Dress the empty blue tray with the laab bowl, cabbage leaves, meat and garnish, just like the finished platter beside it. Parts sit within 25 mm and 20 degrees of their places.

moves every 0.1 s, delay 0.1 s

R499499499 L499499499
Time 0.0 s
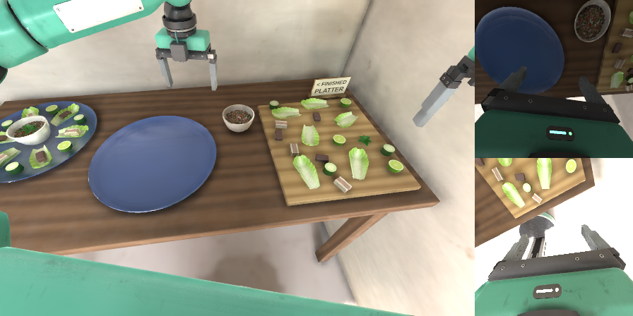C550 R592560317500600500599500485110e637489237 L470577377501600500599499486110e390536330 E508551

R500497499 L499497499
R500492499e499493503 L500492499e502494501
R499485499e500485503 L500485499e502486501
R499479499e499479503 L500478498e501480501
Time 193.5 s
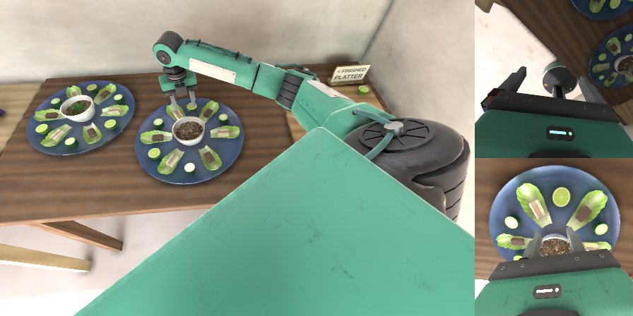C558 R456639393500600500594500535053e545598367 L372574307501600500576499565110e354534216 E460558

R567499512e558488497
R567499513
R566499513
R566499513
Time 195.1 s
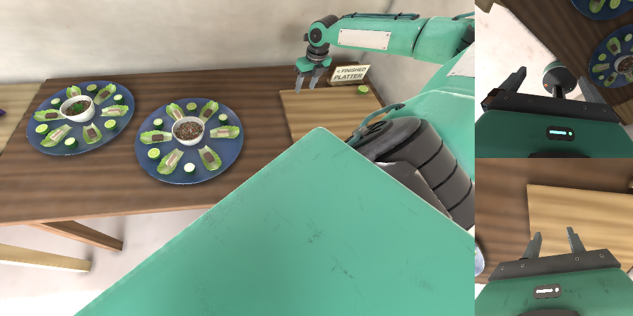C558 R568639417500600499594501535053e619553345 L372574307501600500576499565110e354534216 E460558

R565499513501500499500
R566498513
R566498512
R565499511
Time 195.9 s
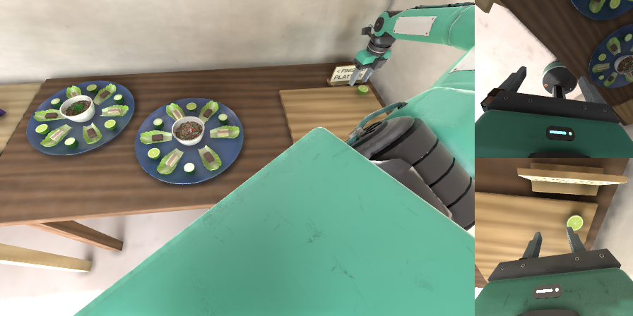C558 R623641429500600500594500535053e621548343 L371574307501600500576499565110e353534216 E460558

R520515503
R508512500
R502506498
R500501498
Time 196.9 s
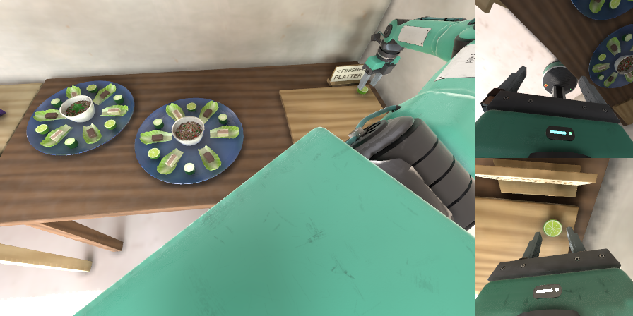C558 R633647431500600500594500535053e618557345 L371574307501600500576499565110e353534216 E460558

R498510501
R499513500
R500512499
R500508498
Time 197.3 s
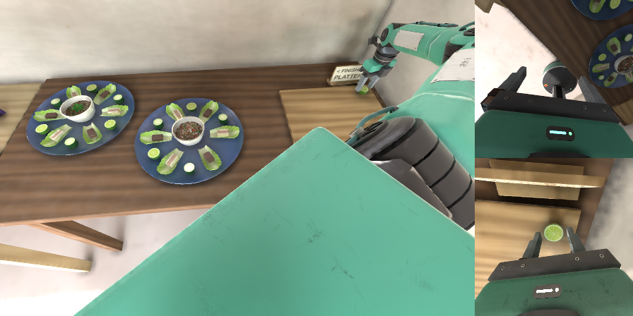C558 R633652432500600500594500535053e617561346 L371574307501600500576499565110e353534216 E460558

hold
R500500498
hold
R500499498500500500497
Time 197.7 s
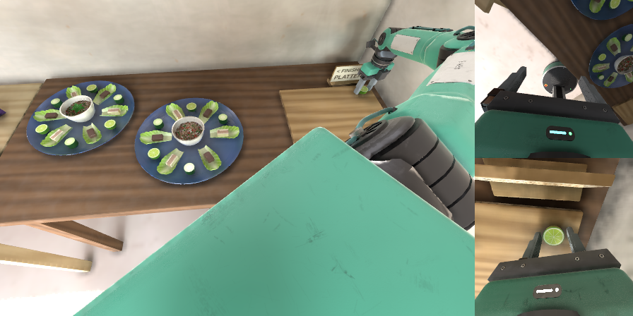C558 R633654432500600500594500535053e616563347 L371574307501600500576499565110e353534216 E460558

R500498498
R500498498500500500497
hold
R499498498500500500497
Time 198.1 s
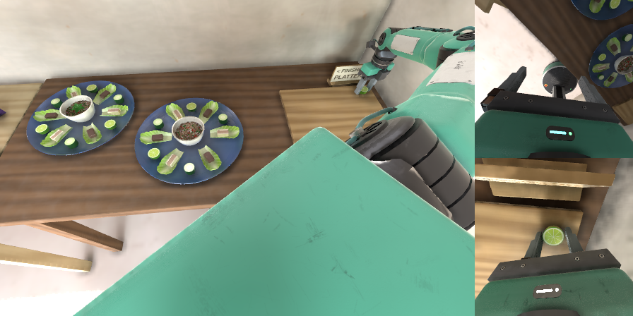C558 R633655431500600500594500535047e616563347 L371574307501600500576499565110e353534216 E460558

hold
R500498499501500500497
hold
R500499498500500500497
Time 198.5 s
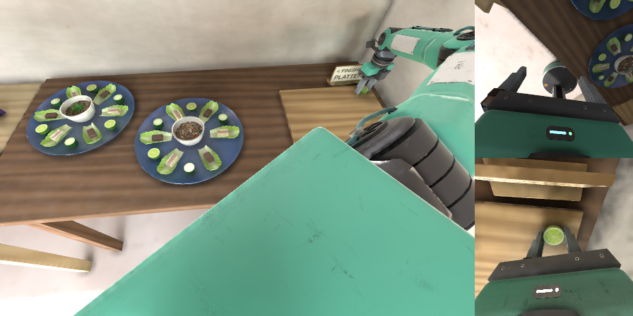C558 R633654431500600500594500535042e616563347 L371574307501600500576499565110e353534216 E460558

hold
R500493498
R500483498
R500476498
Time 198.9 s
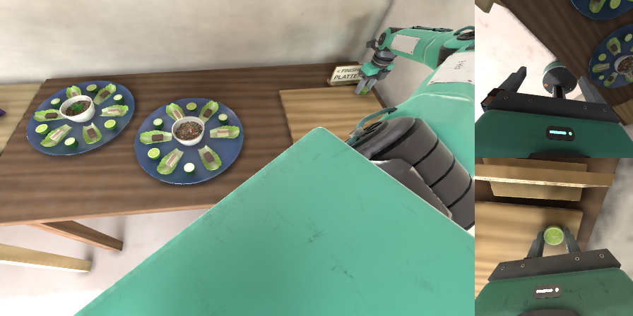C558 R633654431500600500594500535040e617562346 L371574307501600500576499565110e353534216 E460558

R499478498
R499484498
R500492499
hold
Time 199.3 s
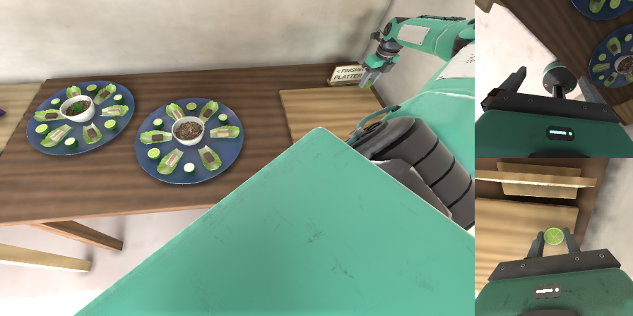C558 R633646431500600500594500535040e618557345 L371574307501600500576499565110e353534216 E460558

hold
hold
R489493492
R475488486
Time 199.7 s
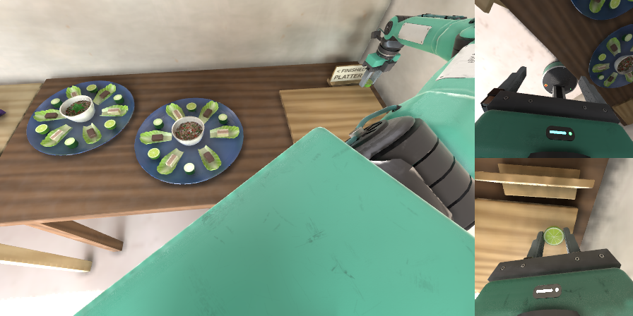C558 R633645432500600500594500535040e618557345 L371574307501600500576499565110e353534216 E460558

R459485478500501500500
R447486471500502500500e508465487
R440489468500502501500e507472487
R438494468500502501500
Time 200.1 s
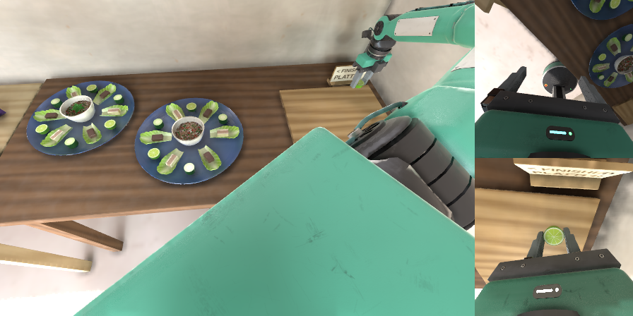C558 R617641423501600500594499534040e622542340 L371574307501600500576499565110e353534216 E460558

R437497467500502501500
R437498467500502501500
R437499467500502501500
R437499468500503500500
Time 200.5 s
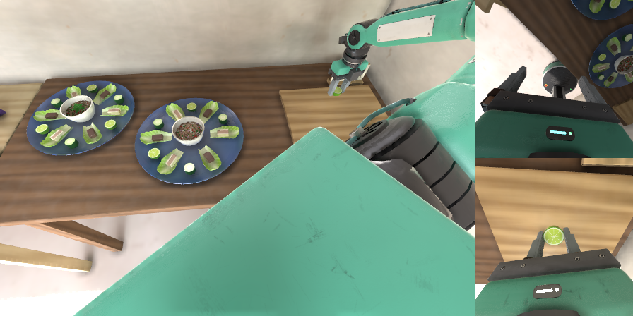C558 R591639410500600500595500531040e623534337 L371574307501600500576499565110e353534216 E460558

R437499468
R437499467499502501500
R438500467499502501500
R438499467500502501500
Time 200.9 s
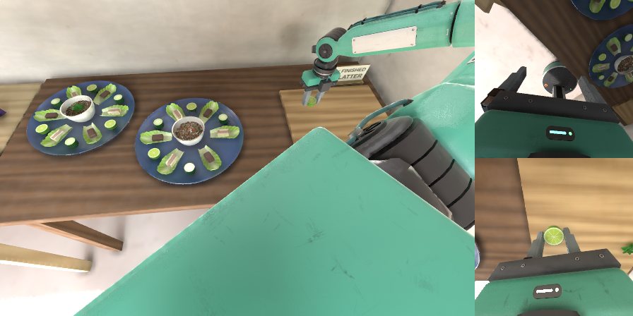C558 R564639396500600500596500528040e622538339 L372574307501600500576499565110e354534217 E460558

R438499467500502500500
R438499468500503500500
R438500468
R438499468500502501500
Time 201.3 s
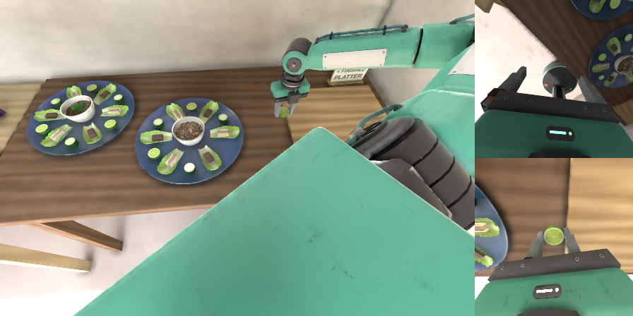C558 R538639383501600500597499524040e618556346 L372574307501600500576499565110e354534217 E460558

R438499467500502501500
R438499467500503500500e452561520
R438501467
R440504469500502500500
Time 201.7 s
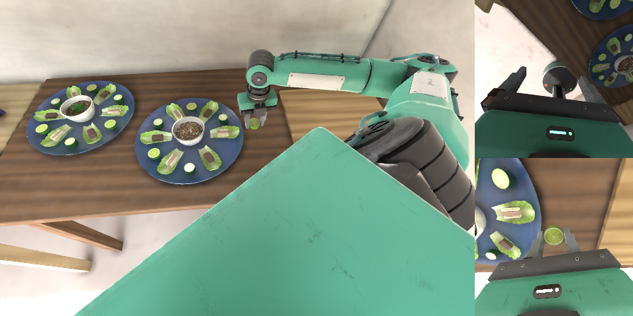C558 R511639369500600500598500521040e603583353 L372574307501600500576499565110e354534216 E460558

R452516474
R467529481500501501500
R484535490
R496532496
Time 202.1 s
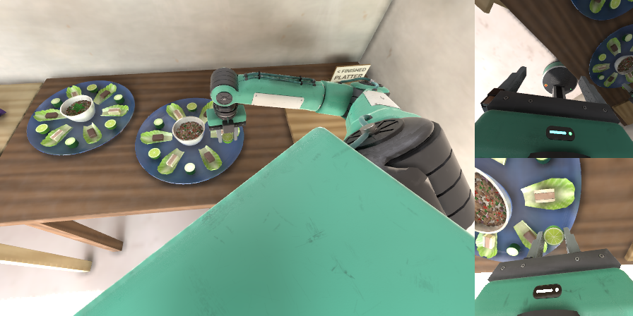C558 R491646359500600500598500519040e584601357 L372574307501600500576499565110e354534216 E460558

R501524499
R501515499
R500507500
hold
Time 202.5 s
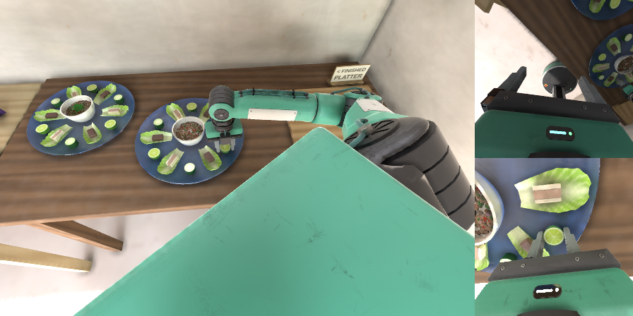C558 R489657358500600500598500519040e583605354 L372574307501600500576499565110e354534216 E460558

R501500499
R501500499
R501500499500500500513
hold
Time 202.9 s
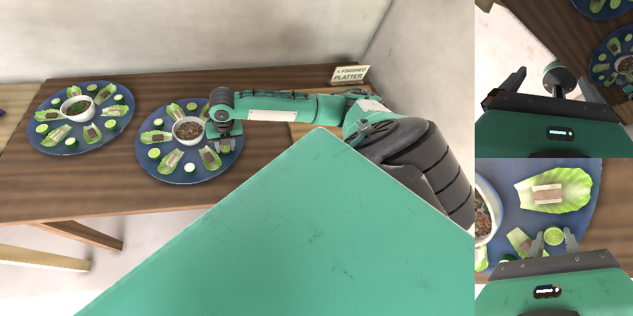C558 R489658358500600500598500519043e583605354 L372574307501600500576499565110e354534217 E460558

hold
hold
R500496499
R500486499
R503473500
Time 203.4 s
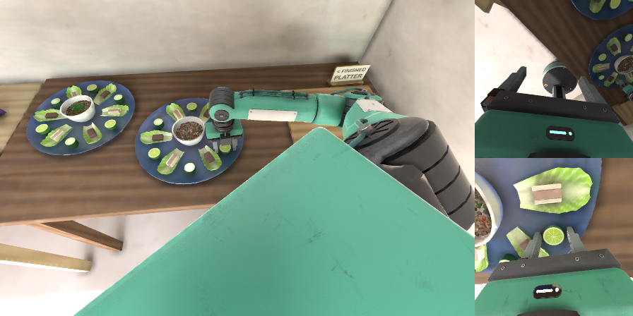C558 R489657358500600500598500519053e583605354 L372574307501600500576499565110e354534216 E460558

R514461501
R528456504500500500497
R547469506
R561485508500499499500
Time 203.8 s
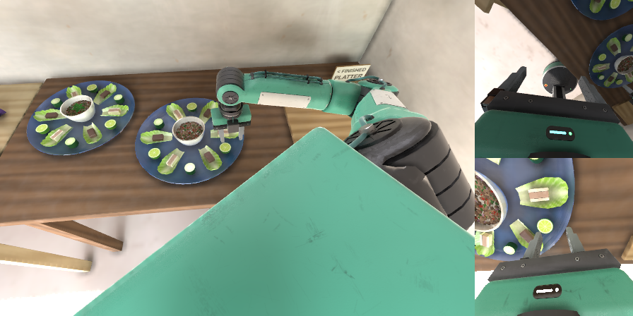C558 R497641359499600501598501519050e589597356 L372574307501600500576499565110e354534216 E460558

R568495510500498499500
R568498510500497500500
R567499510500497500500
R566498510500497500500
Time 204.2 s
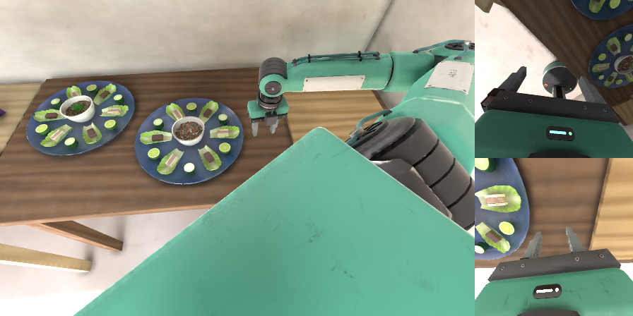C558 R525640364500600500598500522050e613570349 L372574307501600500576499565110e353534216 E460558

R566498510500498499500e516413476
R567498510500498499500e507426475
R568498510500498500500e503438474
R568499510500497500500
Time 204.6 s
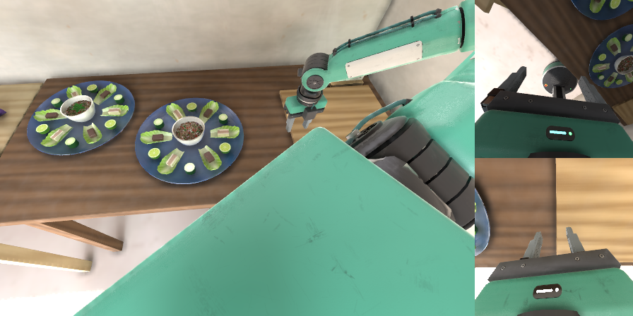C558 R554640369500600500597500525050e622532338 L372574307501600500576499565110e354534217 E460558

R567499510500497500500
R567499510500497500500
R567498511
R568498510500497499500
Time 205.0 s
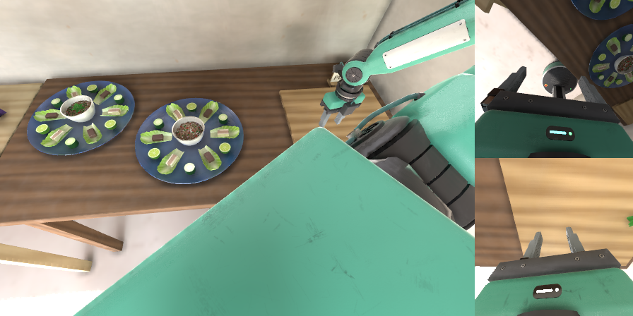C558 R583640374499600500596501529050e622514328 L372574307501600500576499565110e354534217 E460558

R567499509500497499500
R567499510500497499500
R565501509501497499500
R560505508501497500500
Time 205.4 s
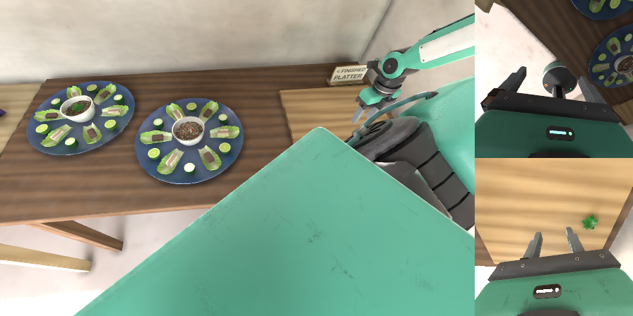C558 R612640379500600500595500532050e625512321 L371574307501600500576499565110e353534217 E460558

R549510507500498500500
R537514505500498499500
R522514502
R510512500
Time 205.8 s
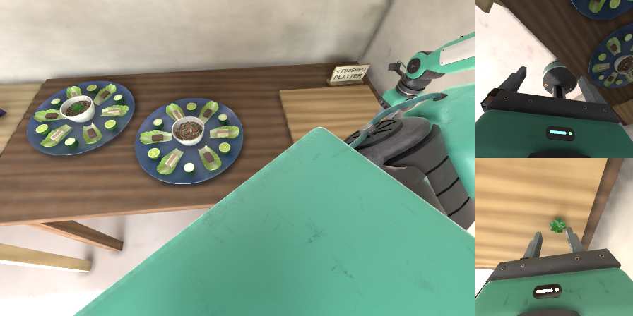C558 R631645381500600500594500535050e629519319 L371574307501600500576499565110e353534217 E460558

R502506499
R500501499
hold
hold
hold
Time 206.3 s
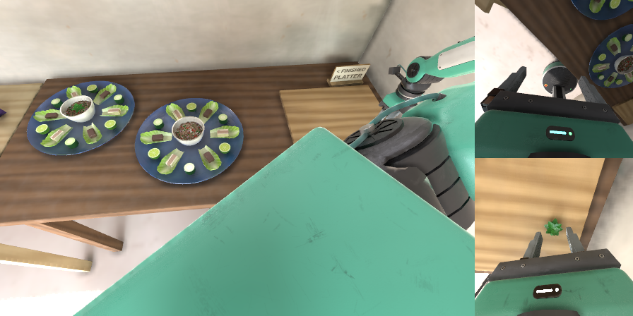C558 R632648382500600500593500535050e629521321 L371574307501600500576499565110e353534217 E460558

hold
hold
R499499499
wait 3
R500508499
R500517499
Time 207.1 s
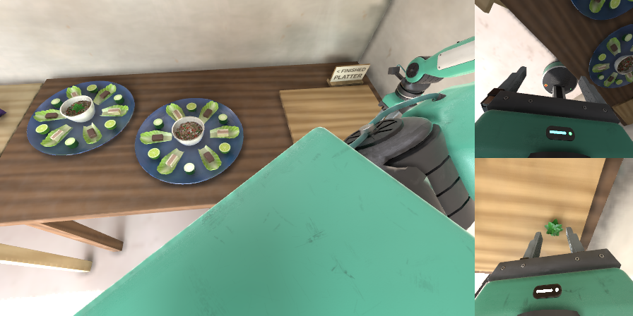C558 R632648382500600500593500536050e629521321 L371574307501600500576499565110e353534217 E460558

R499518499
R500512499
R500506498
hold
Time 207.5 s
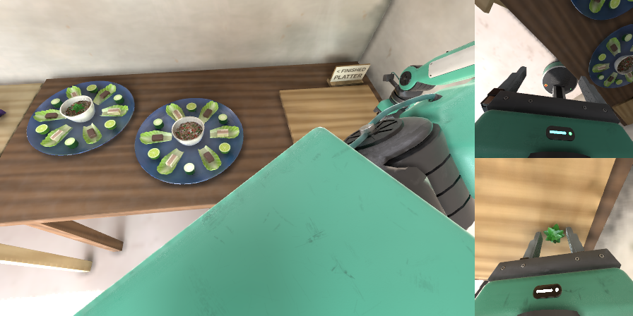C558 R632655382500600500593500536050e629526324 L371574307501600500576499565110e353534216 E460558

hold
R500498499500500500497
hold
R500499499500500500497
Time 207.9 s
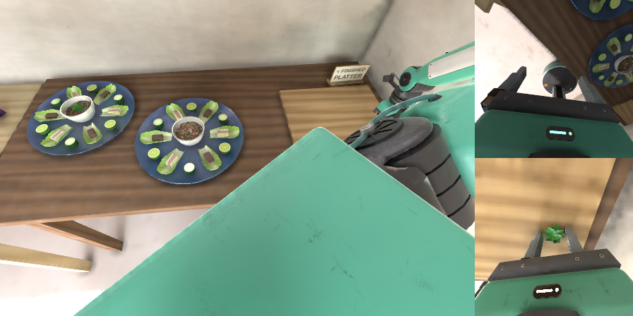C558 R632655382500600500593500536047e629526324 L371574307501600500576499565110e353534217 E460558

hold
R500499499500500500497
hold
R500498499500500500497
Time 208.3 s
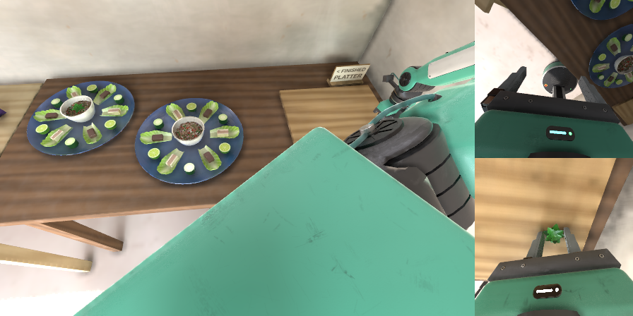C558 R632655382500600500593500536041e629526324 L371574307501600500576499565110e353534217 E460558

hold
R500497499
R500489499500500500497
R500479498
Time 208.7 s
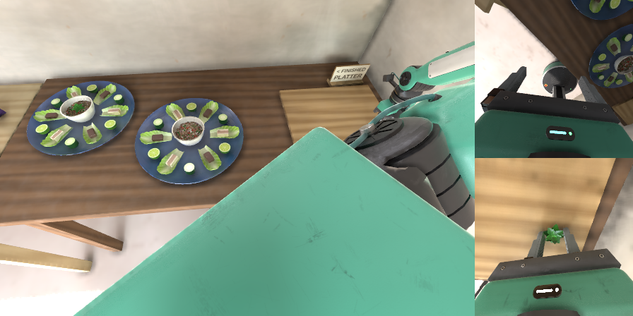C558 R632654382500600500593500536038e629526324 L371574307501600500576499565110e353534217 E460558

R500477498
R499481498
R499489499
hold
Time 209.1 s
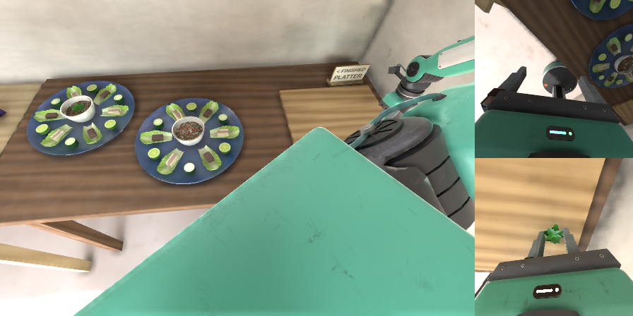C558 R632646382500600500593500536038e629521321 L371574307501600500576499565110e353534217 E460558

hold
hold
R500498499
hold
R494496498
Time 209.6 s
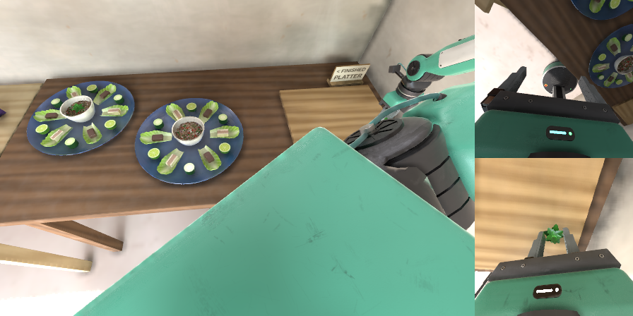C558 R632646382500600500593500536038e629521320 L371574307501600500576499565110e353534217 E460558

R483492498
R467487497
R450485496
R439487496
